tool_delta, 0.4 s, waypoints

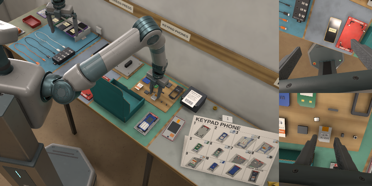R 155 1223 994, 0 100 -1, 78 0 -62, 43. L -378 931 1188, 0 100 0, 99 0 -16, 128. Base. Camera 1279, 4 77 63, 100 -5 0

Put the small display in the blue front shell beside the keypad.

R506496504500501499500 L500500500500500500500 B500500500
